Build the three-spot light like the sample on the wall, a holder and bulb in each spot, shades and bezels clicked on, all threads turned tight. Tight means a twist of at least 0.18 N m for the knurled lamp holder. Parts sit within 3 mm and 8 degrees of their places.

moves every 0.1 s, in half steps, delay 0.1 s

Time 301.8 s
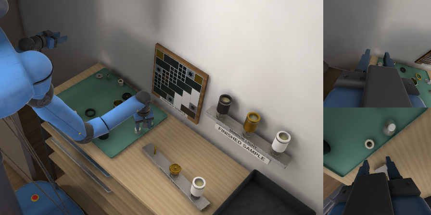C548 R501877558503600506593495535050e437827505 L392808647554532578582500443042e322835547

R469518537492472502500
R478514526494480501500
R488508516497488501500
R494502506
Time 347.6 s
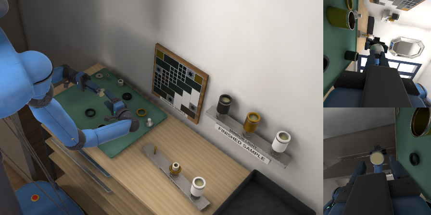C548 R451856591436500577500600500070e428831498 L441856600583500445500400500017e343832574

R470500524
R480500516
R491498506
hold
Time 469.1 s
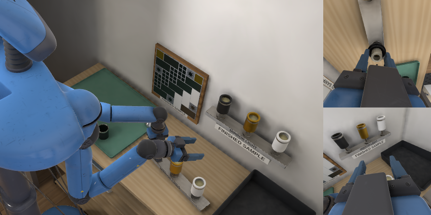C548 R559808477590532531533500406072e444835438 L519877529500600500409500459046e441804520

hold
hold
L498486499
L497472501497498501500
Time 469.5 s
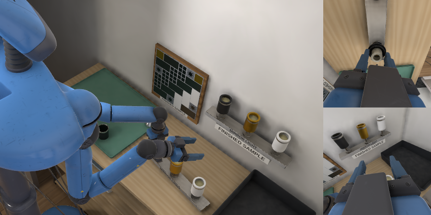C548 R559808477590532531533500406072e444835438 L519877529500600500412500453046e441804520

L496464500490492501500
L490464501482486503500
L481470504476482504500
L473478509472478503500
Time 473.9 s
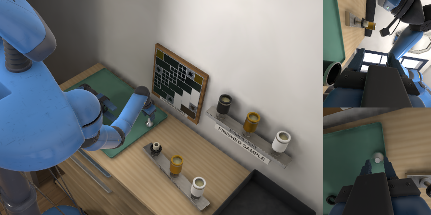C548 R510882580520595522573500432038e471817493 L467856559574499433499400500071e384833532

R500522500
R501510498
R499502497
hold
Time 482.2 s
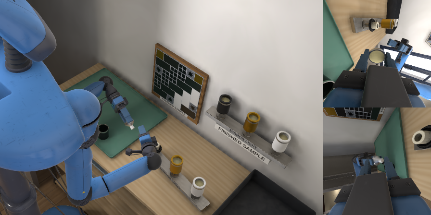C548 R503848528481532593532591475042e444835436 L487856546555545430515412455047e395830533

R550470459485522471500 L536498478531514515500
R550468459485522471500 L537498479531514515500
R550468459485522471500 L536498481531512515500
R550468459484522473500 L536498481532512513500
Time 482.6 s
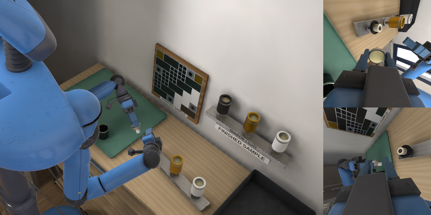C548 R514841519504545589546579458042e440835435 L495856541542567438519427434047e404827533

R551466457484522473500 L536498481534514514500
R551466457485520471500 L535496482532514516500
R552466455483522470500 L535496482531512515500
R552466455483522470500 L535496482531512515500
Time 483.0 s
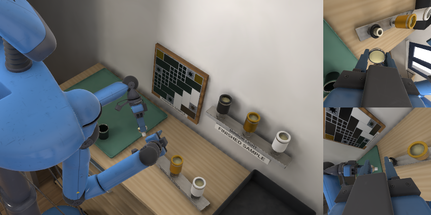C548 R525834509529552581552562442042e440834435 L503856537528584454518448416047e415823532

R551464457485522471500 L535494482532514513500
R550464456485522471500 L535494482532514513500
R550464456485522471500 L537496483532514516500
R551464454485522471500 L537496483531512515500
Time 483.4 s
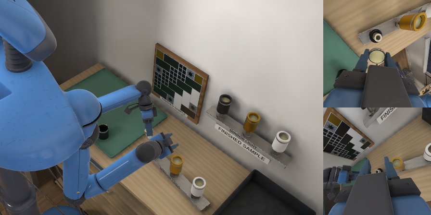C548 R536826499553552567553542426042e440835436 L511855533514595473513471405047e427816528

R551462454485522471500 L534502484528512511500
R549462453484522473500 L528508487526510512500
R549460453484522473500 L516510494518508509500
R548462455485520471500 L506508499511506505500
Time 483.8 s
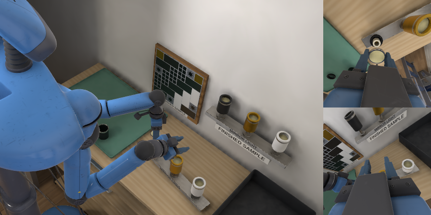C548 R548818489573546551547522414042e442835437 L518856529502600494506494400047e438807522

R540466459486520474500 L500506500
R534468465486518477500
R525476476492512483500
R515486484495508490500
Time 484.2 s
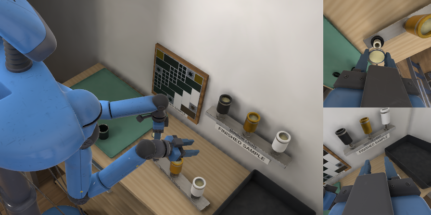C548 R557810480587535535536504407042e444835437 L519857529500600499504499400047e440806520

R508494491
hold
hold
hold
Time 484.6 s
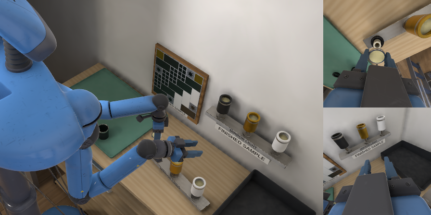C548 R559808477590532531533500406042e445835438 L519857529500600499504499400047e440806520

L503510499
L504520500
L503524499
L503524499
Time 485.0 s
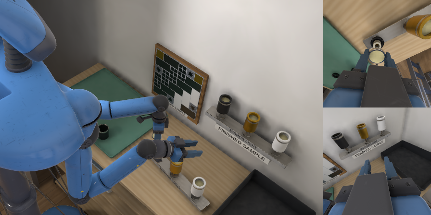C548 R559808477590532531533500406042e444835438 L519859529500600499504499400047e440805520

L501522498
L500516500
L500514500
L500512500
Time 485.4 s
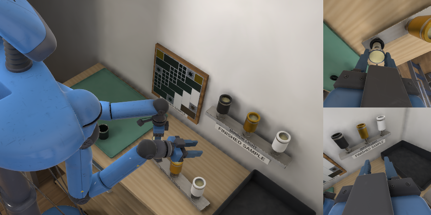C548 R559808477590532531533500406042e444835438 L520864529500600499504499400047e440805520

L500506500
hold
hold
L500506500
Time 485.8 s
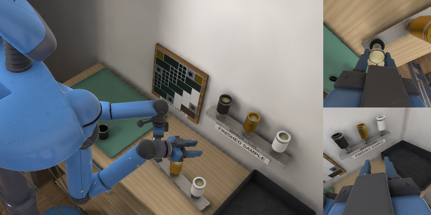C548 R559808477590532531533500406042e444835438 L520866529500600499504499400047e440805520

L500512500
L500512500
L500512500501500498516
hold
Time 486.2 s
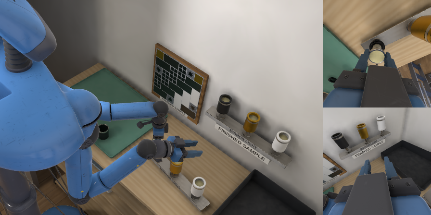C548 R559808477590532531533500406042e444835438 L520868529500600499504499400047e440805520

hold
hold
hold
hold
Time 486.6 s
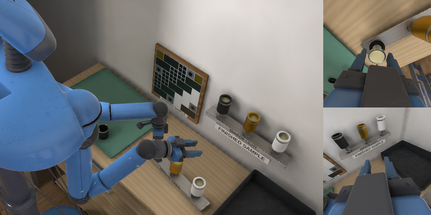C548 R559808477590532531533500406042e444835438 L520869529501600500504500400063e440805520

hold
hold
L498486499
L497472501
L487466506
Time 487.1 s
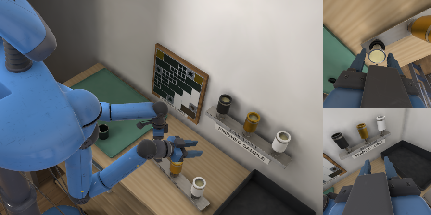C548 R559808477590532531533500406042e444835438 L520868529501600500504500400063e440805520

L471470512
L447486520499500497500
L424500530500500496500
R497498501 L405512537502500494500
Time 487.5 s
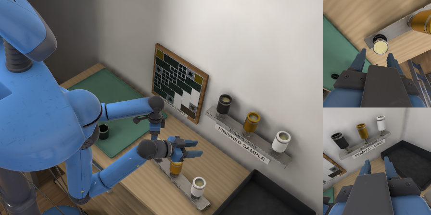C548 R560808477590532531533500406042e444835438 L514862532502600499504499400063e433812521

L400516538502500494515
L399518539500500496500
L400518541500500496500
L399520539500500496500
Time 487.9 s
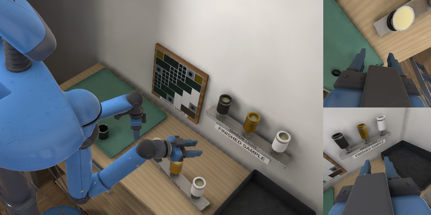C548 R559808478590532531533500406042e444835438 L492865540507600500504500400073e413825522

L399518539500500496500
L400518541500500496500
L401518539500498496500
L406516535500498496500
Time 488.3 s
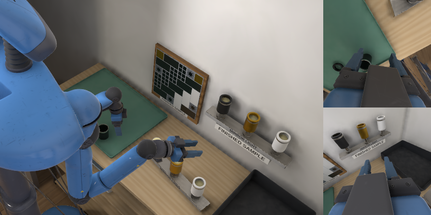C548 R559808477590532531533500406042e444835438 L471869549511599500504500400078e392833521

L418514531500500496500
L443510523502500497500
L465506513501500498500
L484504506
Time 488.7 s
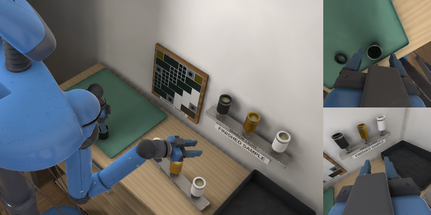C548 R559808477590532531533500406042e444835438 L453872556515599500504500400078e378835516

hold
hold
hold
L499508502
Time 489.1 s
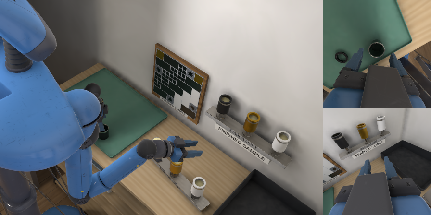C548 R559808477590532531533500406042e444835438 L451872557515599500504500400078e377835515

L499522502
L500540500
L500552500
L500548500
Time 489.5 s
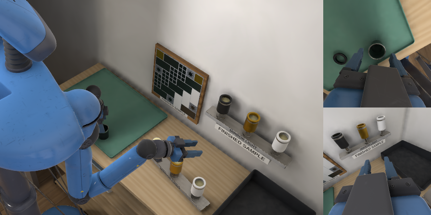C548 R559808477590532531533500406042e444835438 L451877557515599500504500400078e376835515

L500538500
L500526500
L500516500
L500506500
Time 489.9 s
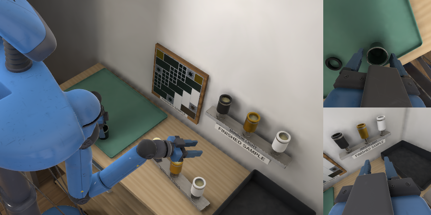C548 R559808477590532531533500406042e444835438 L451886557515599500504500400078e375835514

L500502500
hold
hold
L500498500500500500466
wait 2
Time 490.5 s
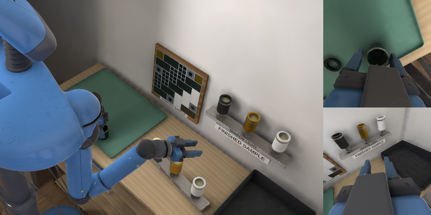C548 R559808477590532531533500406042e444835438 L451887557515599500504500400078e375835514

L500500500
hold
hold
hold
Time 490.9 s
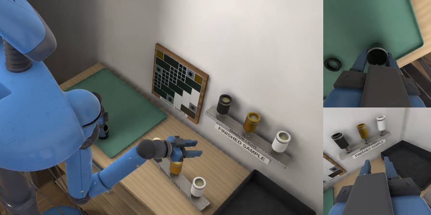C548 R559808477590532531533500406042e444835438 L451887557515599501504500400057e375835514

hold
L500488500
L504476498
L523460491
L541448484
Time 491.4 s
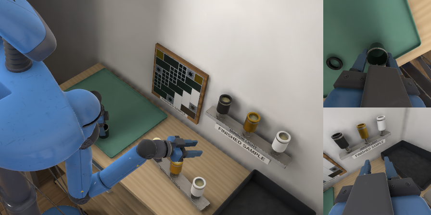C548 R559808478590532531533500406042e444835438 L452884557515599501504500400057e375835514

L561446475
L579450470
L585452467
L585452467500500500500
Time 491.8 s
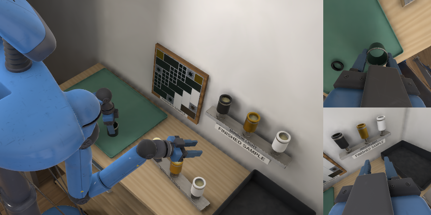C548 R559808477590532531533500406042e444835438 L466872551515599501504500400057e385835519

L584452466
L584452466
L584452466
L583452468
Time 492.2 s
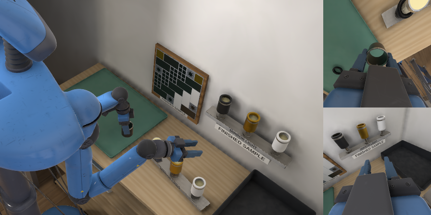C548 R559808477590532531533500406042e444835438 L485862543515599501504500400057e402830522

L584452466
L584452466
L584452466
L582454469
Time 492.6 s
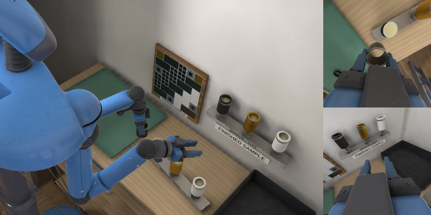C548 R559808477590532531533500406042e444835438 L504852536515599501504500400057e419822522

L572464473
L558476476
L537492483
L519504493
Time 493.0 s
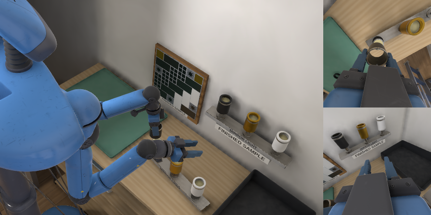C548 R559808477590532531533500406042e444835438 L518845530515599501504500400057e433812520

L506506499
L500502500
hold
hold
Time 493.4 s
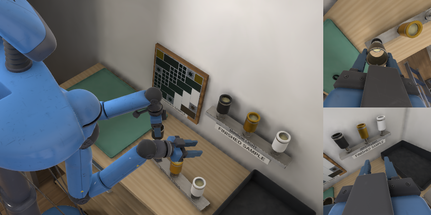C548 R559808478590532531533500406042e444835438 L520846529515599501504500400057e435811520

L500508500
L500516500
L498528499
L498534499
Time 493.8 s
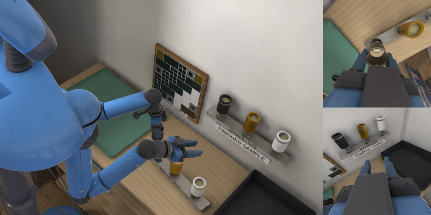C548 R559808477590532531533500406042e444835438 L520849529515599501504500400057e434811520

L500530500
L500522500
L500516500
L498514499
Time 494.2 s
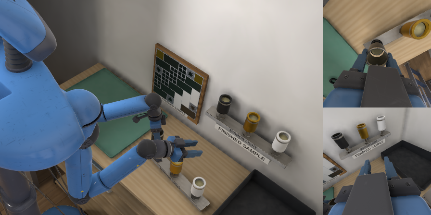C548 R559808477590532531533500406042e444835438 L520855529515599501504500400057e433812520

L498514499
L500512500
L500506500
hold
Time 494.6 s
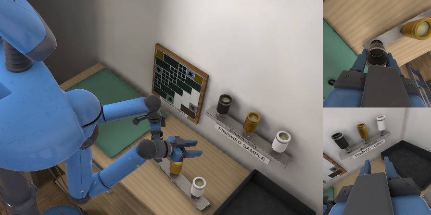C548 R559808477590532531533500406042e444835438 L520858529515599501504500400057e432813520

hold
L500508500
L500518500
L500528500
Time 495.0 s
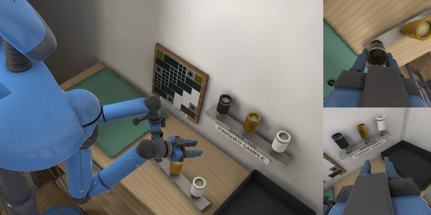C548 R559808477590532531533500406042e444835438 L520860529515599501504500400057e432813520

L500534500
L498532499
L500522500
L500516500
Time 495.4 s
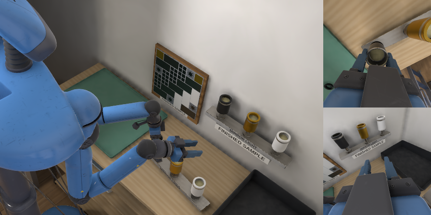C548 R559808477590532531533500406042e444835438 L520866529515599501504500400057e432813519

L500514500
L498514499
L500512500
L500506500
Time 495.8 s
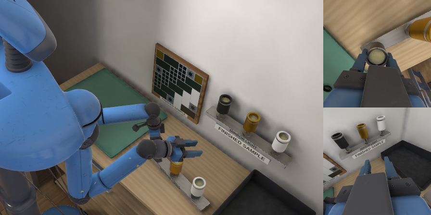C548 R559808477590532531533500406042e444835438 L520870529515599501504500400057e432813519

hold
hold
L500506500
L500512500
L500520500
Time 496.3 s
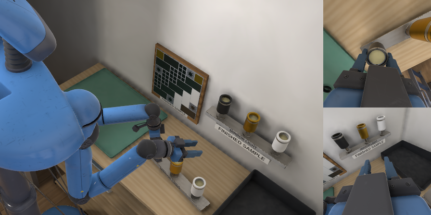C548 R559808477590532531533500406042e444835438 L520870529515599501504500400057e432813519

L500530500
L499536502
L499540502
L499542502
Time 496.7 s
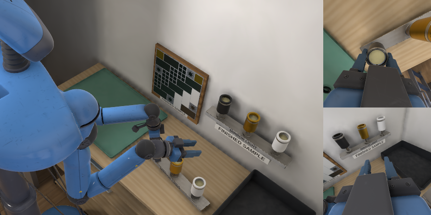C548 R558808477590531531533500406042e444835438 L520871529516599501504500400057e432813520

hold
hold
L499530502
L499518502
L500506500
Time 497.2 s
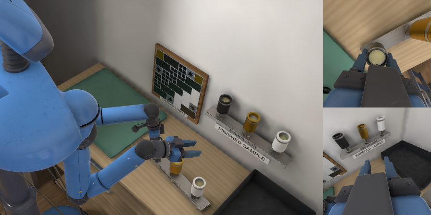C548 R558808477590531531533500406042e444835438 L520871529516599501504500400057e432813520

L500496500
L498494499
hold
hold
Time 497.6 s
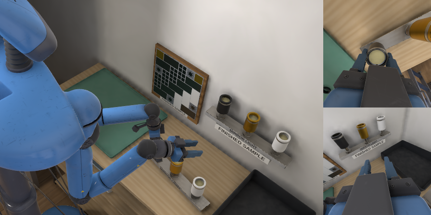C548 R560808478590532531533500406042e445835438 L520871529516599500504500400057e431814519

L498496499501500503516
L500498500
hold
hold
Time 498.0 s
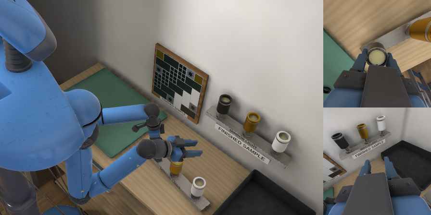C548 R559808477590532531533500406042e445835438 L520871529516599501504500400057e431814519

hold
hold
hold
hold
